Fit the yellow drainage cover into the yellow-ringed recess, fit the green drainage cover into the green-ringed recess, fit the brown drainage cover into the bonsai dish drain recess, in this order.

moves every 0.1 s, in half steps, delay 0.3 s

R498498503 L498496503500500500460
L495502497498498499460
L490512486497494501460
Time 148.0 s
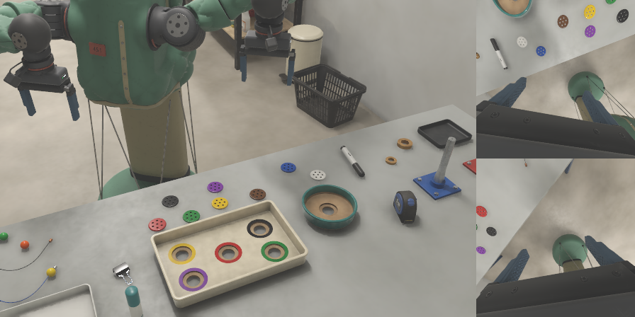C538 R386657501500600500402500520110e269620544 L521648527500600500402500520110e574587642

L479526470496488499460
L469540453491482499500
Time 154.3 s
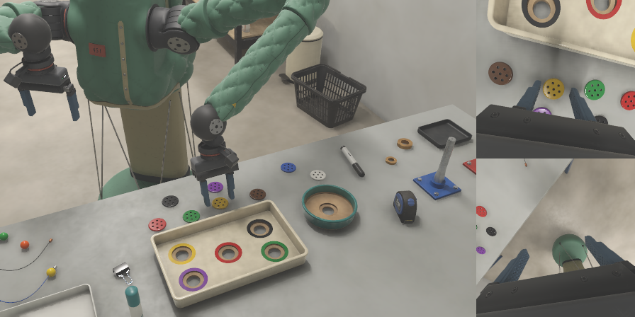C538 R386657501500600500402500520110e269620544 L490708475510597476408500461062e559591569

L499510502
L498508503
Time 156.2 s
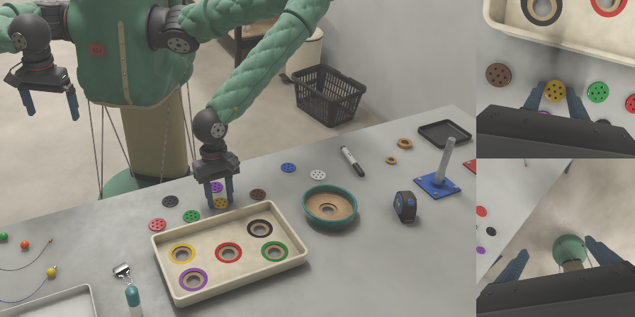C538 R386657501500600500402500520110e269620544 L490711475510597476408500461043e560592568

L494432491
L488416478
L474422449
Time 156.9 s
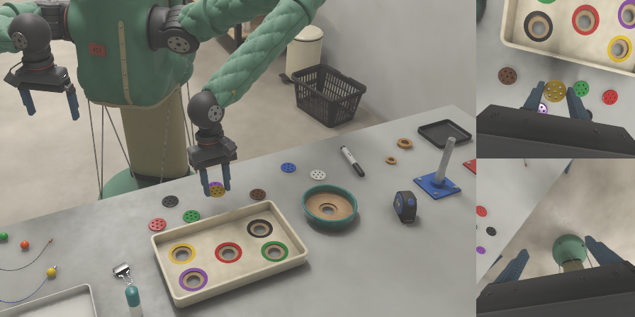C538 R386657501500600500402500520110e269620544 L488695470510597476408500461043e557587569

L454496403
L454500405
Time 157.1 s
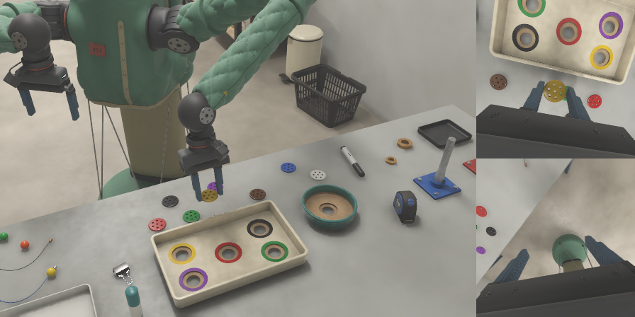C538 R386657501500600500402500520110e269620544 L483692460510597477408500460043e550584562

L458506418e437530418
L469512439498500499500e464548431
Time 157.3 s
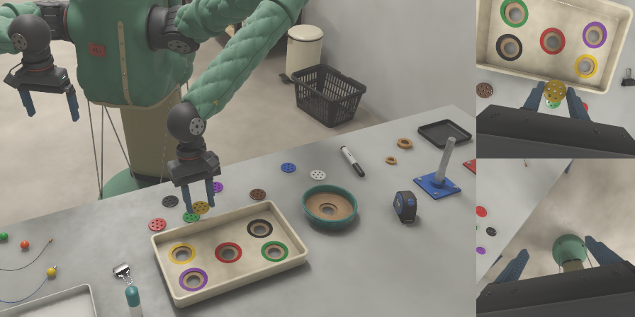C538 R386658501500600500402500520110e269620544 L478693450510597477408500460043e542583553

L484516463e481546452
L495512485
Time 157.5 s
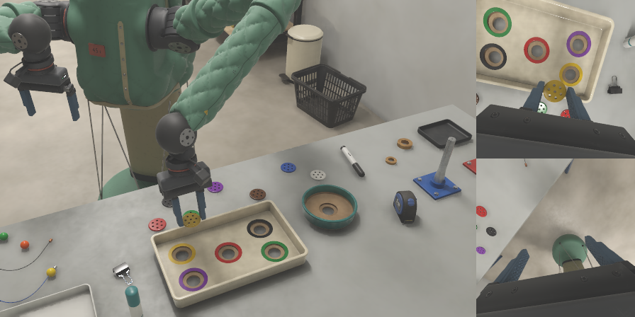C538 R386657501500600500402500520110e269620544 L474693440510597477408500460043e535583546

hold
hold
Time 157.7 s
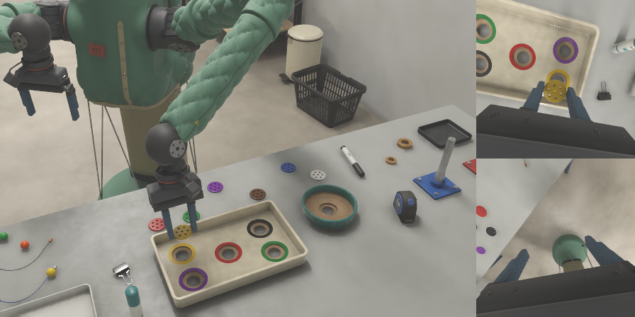C538 R386657501500600500402500520110e269620544 L470694432511597477408501461043e531587540

hold
hold
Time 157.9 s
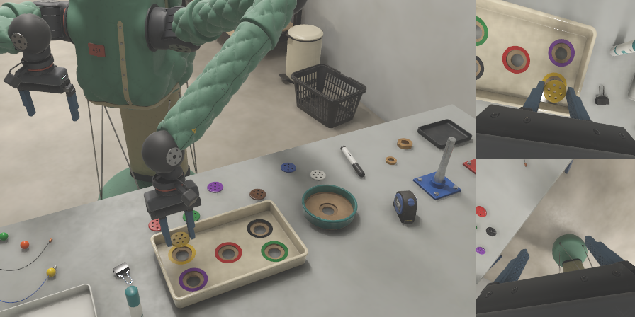C538 R386658501500600500402500520110e269620544 L469696430510597477408501460043e531589538

hold
hold
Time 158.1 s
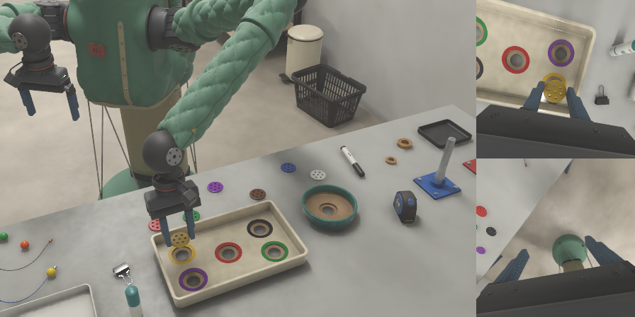C538 R386657501500600500402500520110e269620544 L469696430510597477408500461043e531589538

L502496504
L502496504
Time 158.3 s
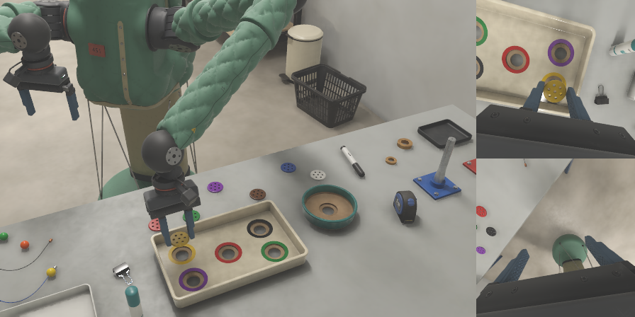C538 R386657501500600500402500520110e269620544 L469696430510597477408500461043e531589538

hold
hold
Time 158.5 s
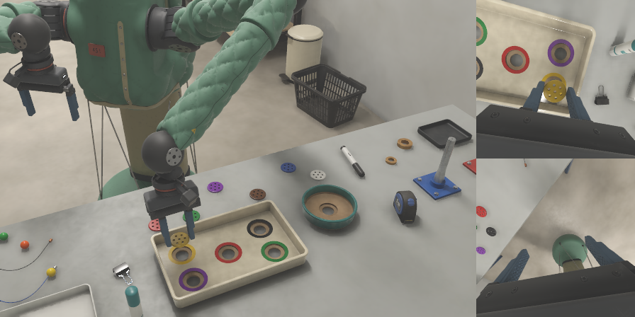C538 R386657501500600500402500520110e269620544 L469696430510597477408500461043e531589538

L499510502
L499524502
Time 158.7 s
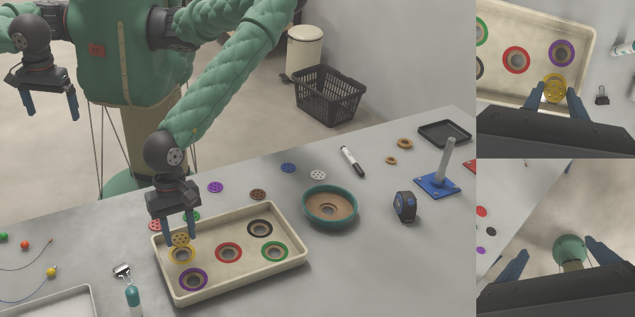C538 R386657501500600500402500520110e269620544 L469696430510597477408500460043e531589538

L499538502
L499542502
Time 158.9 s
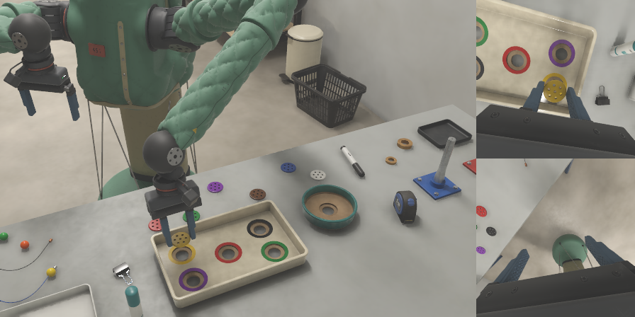C538 R386657501500600500402500520110e269620544 L469696430510597477408500460043e531589538

L499534502
L499518502
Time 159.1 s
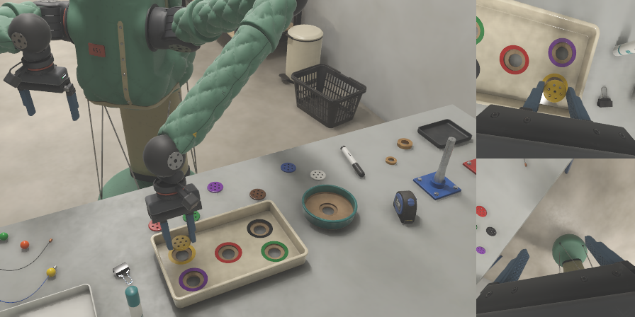C538 R386657501500600500402500520110e269620544 L469700430510597477408500460043e531590537

L501508503
L499506504
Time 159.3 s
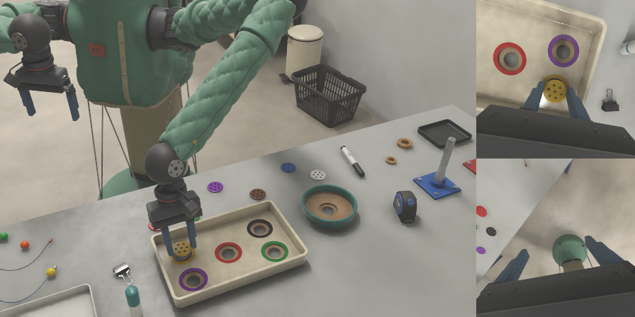C538 R386657501500600500402500520110e269620544 L469705430510597477408500460043e530592535

L498502503
hold
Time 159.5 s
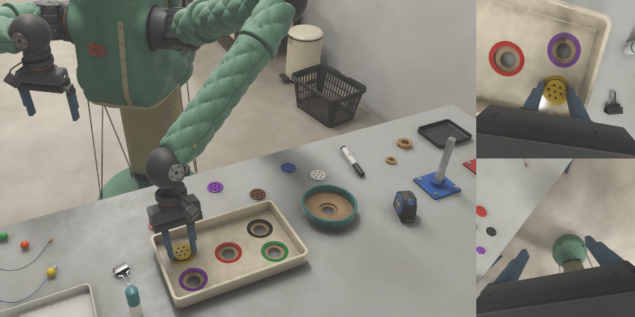C538 R386657501500600500402500520110e269620544 L469707430510597477408500460043e530593535

hold
L499498502500500500510
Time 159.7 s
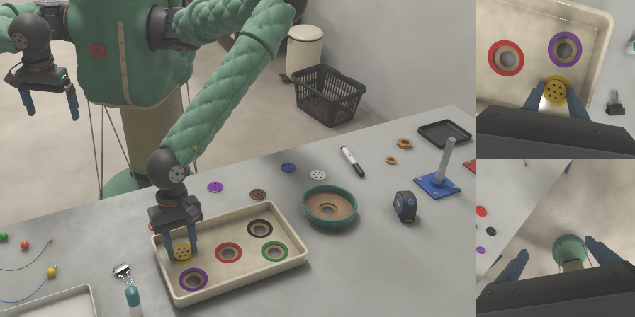C538 R386657501500600500402500520110e269620544 L470707430510597477408500460043e530593534

L499498502500500500508
hold
hold
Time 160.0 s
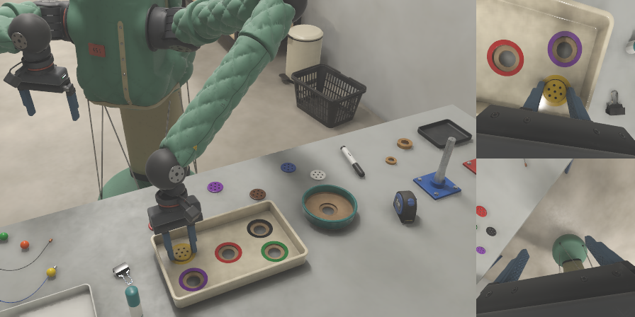C538 R386657501500600500402500520110e269620544 L469707430510597477408500460043e530593534

L499494502
L499488502
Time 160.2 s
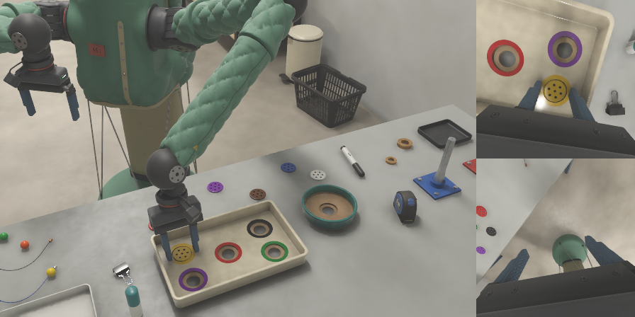C538 R386657501500600500402500520110e269620544 L470707430510597477408500460053e530593534

L499484502500500500468
L498484503
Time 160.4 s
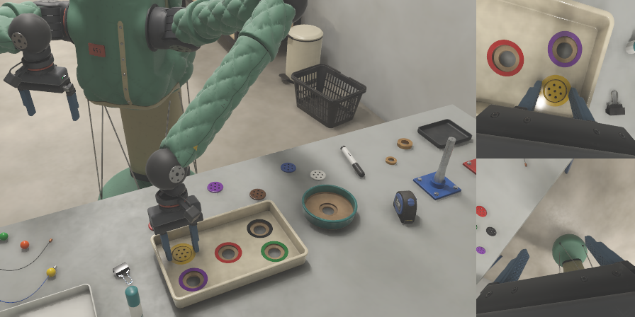C538 R386657501500600500402500520110e269620544 L469707430510597477408500460052e530593534

hold
L501496503
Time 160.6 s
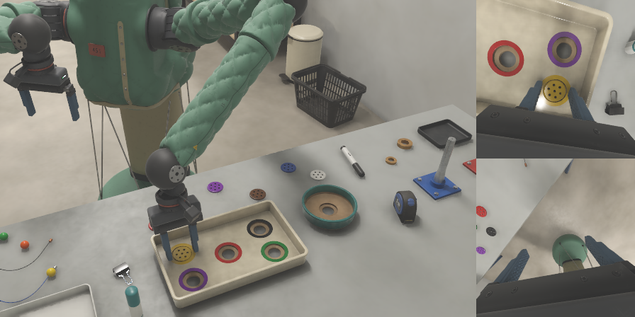C538 R386657501500600500402500520110e269620544 L469707430510597477408500460041e530593534

L501502503
L499506502
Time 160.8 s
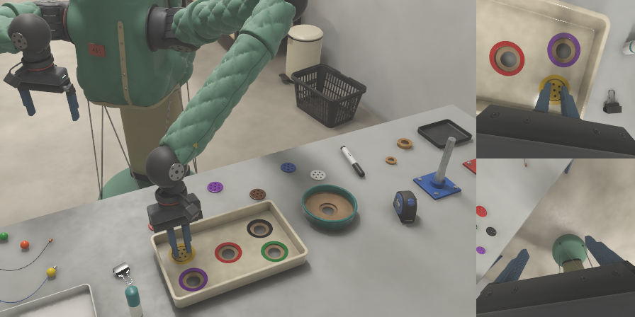C538 R386657501500600500402500520110e269620544 L469705430510597477408500460019e530593535

L499508502
L499506502
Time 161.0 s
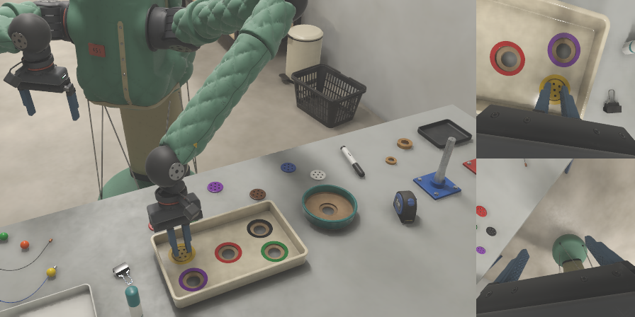C538 R386657501500600500402500520110e269620544 L470706430510597477408500460019e530593535

L498502503
hold
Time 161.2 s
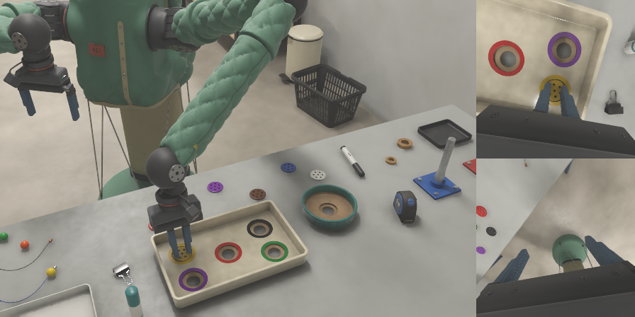C538 R386657501500600500402500520110e269620544 L469707430510597477408500460019e530593534

hold
L499502502
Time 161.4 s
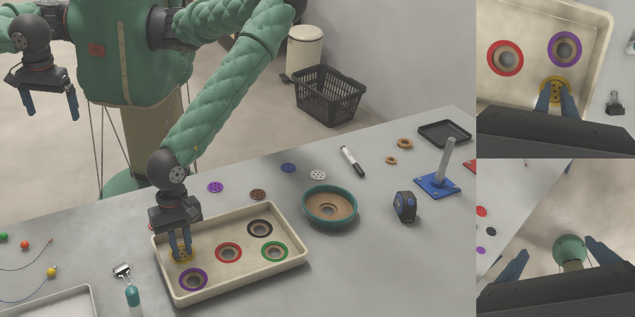C538 R386657501500600500402500520110e269620544 L470707430510597477408500460019e530593534

hold
L501492503
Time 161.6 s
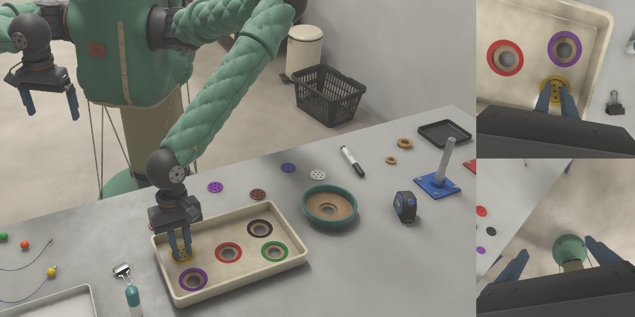C538 R386657501500600500402500520110e269620544 L469707430510597477408500460019e530593534

L499476504
L496450514
L490426534
L482426560498500499540
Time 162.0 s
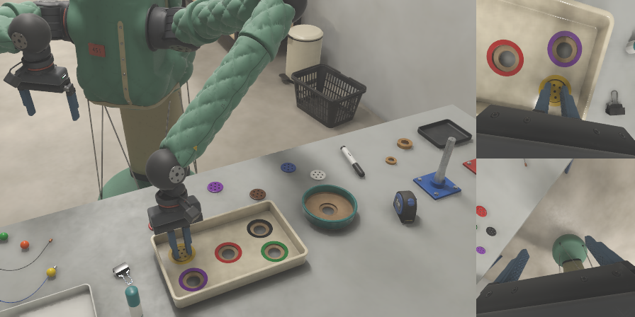C538 R386657501500600500402500520110e269620544 L470707430510597477408500460019e530594534

L477446586498500499540
L472472604500500500540
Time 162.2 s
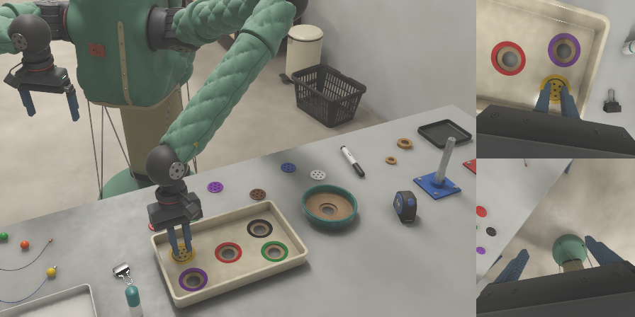C538 R386658501500600500402500520110e269620544 L469704431510597477408500460019e531592536

L470488612502500501528
L469498613
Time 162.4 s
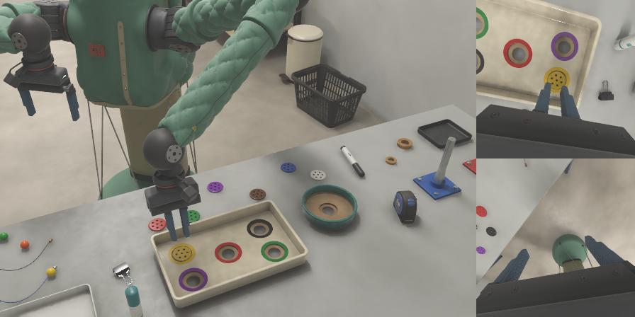C538 R386657501500600500402500520110e269620544 L468696436510597476408500460019e533587541

L469500613
L471512610
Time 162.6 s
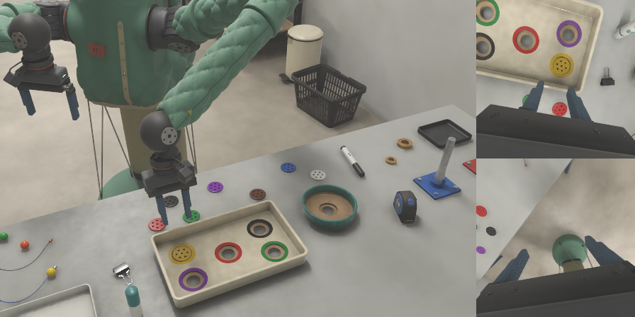C538 R386657501500600500402500520110e269620544 L465692446510596476408500461056e536584546

L475530596501500498500
L480542571
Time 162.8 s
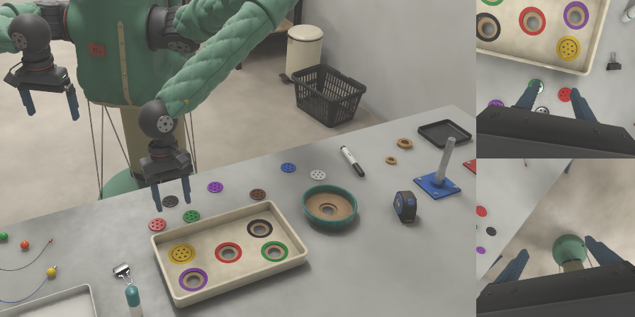C538 R386657501500600500402500520110e269620544 L462692457510597476408500461061e539582550

L489544538
L495532516
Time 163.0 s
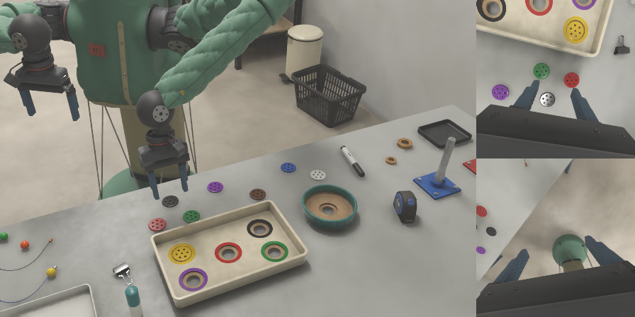C538 R386657501500600500402500520110e269620544 L460693469510597476408500461062e540580554

L499512504
hold
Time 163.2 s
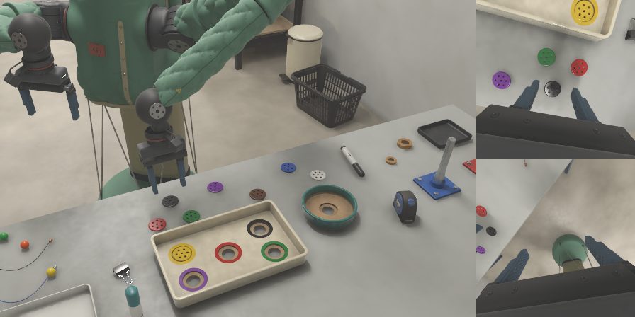C538 R386657501500600500402500520110e269620544 L458698476511596476408500461062e540580554

hold
hold
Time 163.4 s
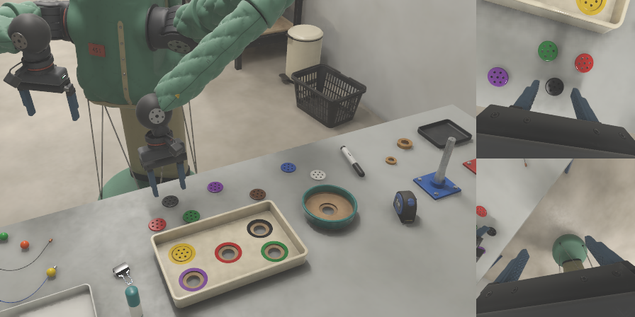C538 R386657501500600500402500520110e269620544 L457702478511597476408500460062e540581552

hold
hold
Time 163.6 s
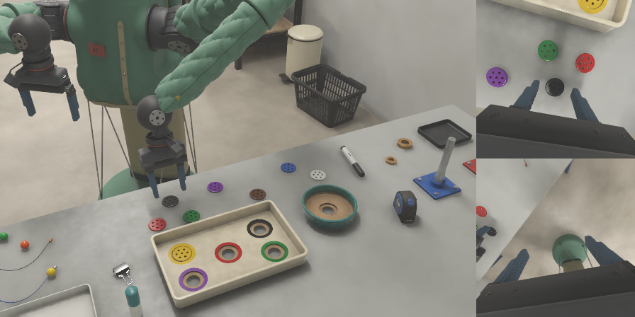C538 R386657501500600500402500520110e269620544 L458702478511597476408500460062e540581552

L494498501
L494496501
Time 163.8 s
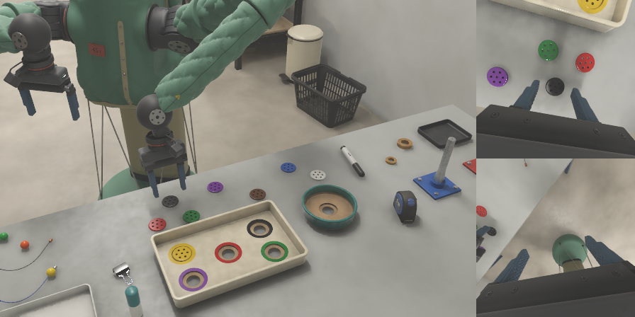C538 R386657501500600500402500520110e269620544 L457702478510597476408500461062e540581552

hold
hold
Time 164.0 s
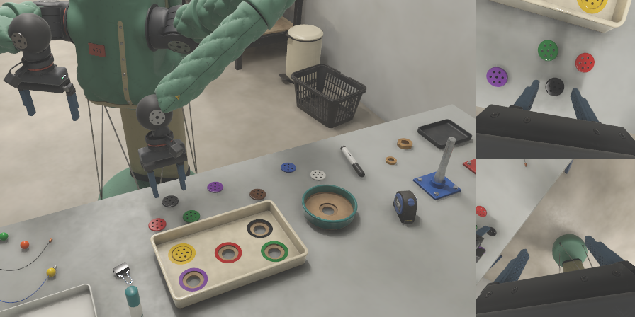C538 R386657501500600500402500520110e269620544 L457702478510597476408500461062e540581552

hold
L507498493
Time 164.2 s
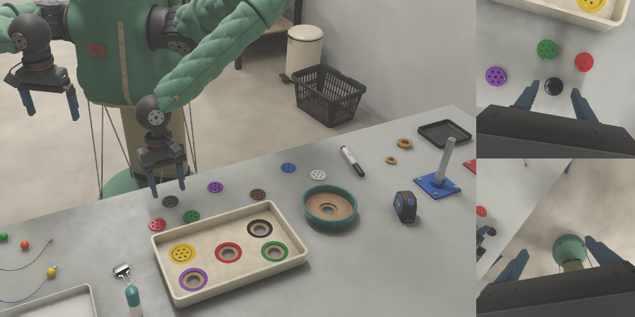C538 R386657501500600500402500520110e269620544 L457702478510597476408500461062e539581552

L518498483
L534498470
L545496460
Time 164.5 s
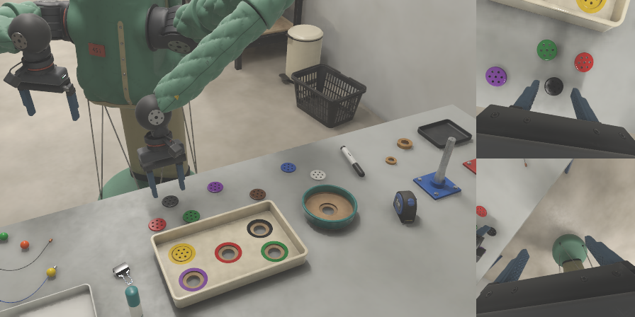C538 R386657501500600500402500520110e269620544 L457702478510597476408500461062e539581552

L552496453
L550498454
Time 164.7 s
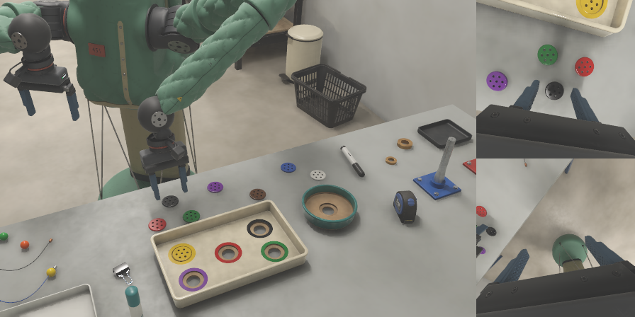C538 R386657501500600500402500520110e269620544 L459702475510597477408500461062e540581552

L537498465
L526496479
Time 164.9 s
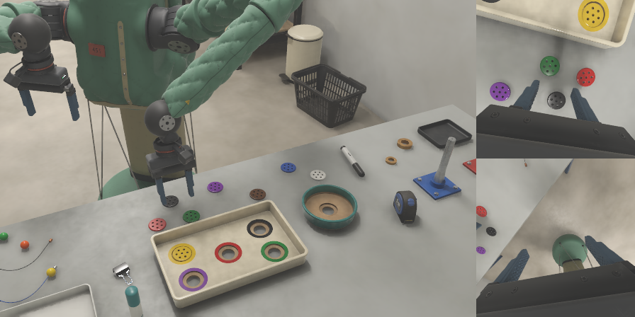C538 R386657501500600500402500520110e269620544 L464702470510597477408500461062e542583553

L513496492
hold
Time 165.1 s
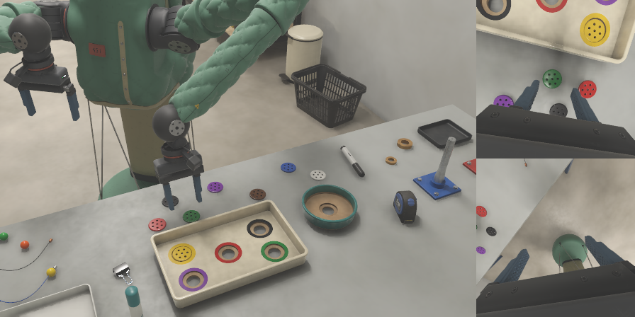C538 R386657501500600500402500520110e269620544 L470703465510597477408500461062e544585553

hold
hold
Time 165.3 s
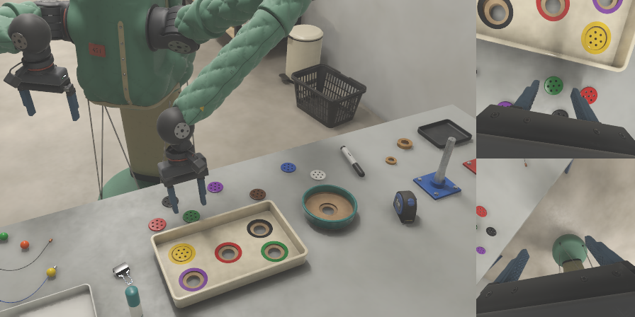C538 R386657501500600500402500520110e269620544 L472703463510597477408500461062e545586554

hold
hold
hold
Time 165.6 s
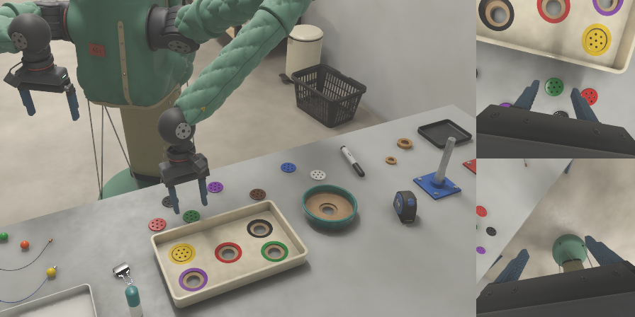C538 R386657501500600500402500520110e269620544 L472703463510597476408500461062e546587554

L498494503
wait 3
L501508503
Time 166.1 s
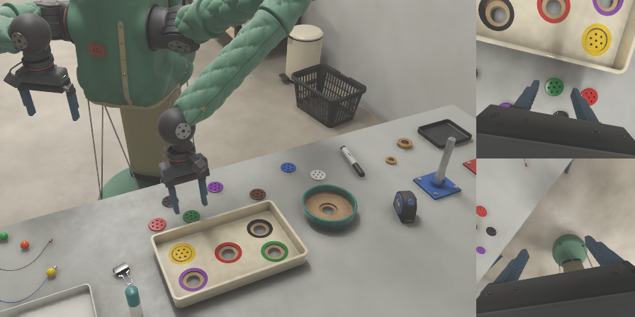C538 R386657501500600500402500520110e269620544 L472703463510597476408500461062e546586554

L501518503
L499528502
L499530502499500502500
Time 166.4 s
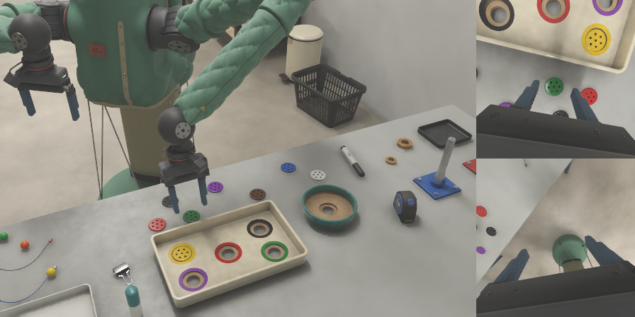C538 R386657501500600500402500520110e269620544 L472702463510597476408500461062e546586554

L499524502
L499516504
